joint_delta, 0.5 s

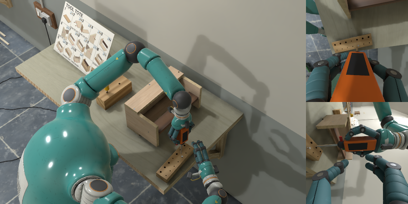R joints 93 78 -83 99 18 52 65, 504 -91 218, -2 100 1, 0 -1 100, 40, tips 0 -29 146, 12 28 147, -12 28 146. L joints 140 43 -97 92 -60 78 92, 469 -3 196, 1 -1 -100, 94 34 0, 35, tips 0 26 144, 12 -26 146, -12 -26 146. Torso joints 417. Base. Camera 120 -968 1605, 15 64 -76, 96 -27 -3

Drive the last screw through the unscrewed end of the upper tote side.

R499500500500500500500501t500500500i500501500m500500500 L490500495502491490498485t500464483i500529489m500529489
